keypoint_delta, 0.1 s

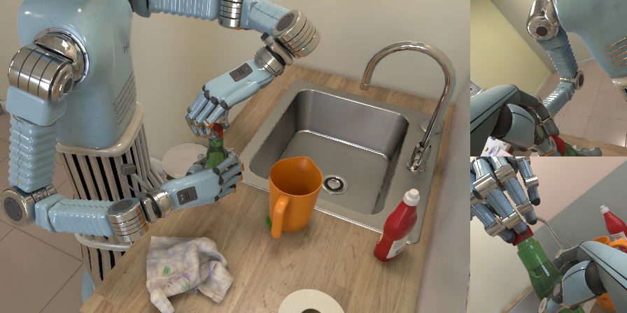R -46 664 696, 3 25 97, 98 -17 1, 40, tips 15 62 128, 25 118 128, 6 120 127, -11 121 122, -28 118 106. L -35 557 684, 0 100 0, 92 0 38, 23, tips 16 -71 127, 25 -110 127, 6 -112 127, -11 -106 123, -28 -109 106. Camera 1730, 1 69 73, 100 -1 0

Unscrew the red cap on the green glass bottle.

R500499501515499500485504500t502510499i498492499m500494499r500496499l500501500 L500500501482501501519501497t501485496i499510498m500506498r500500500l500501500
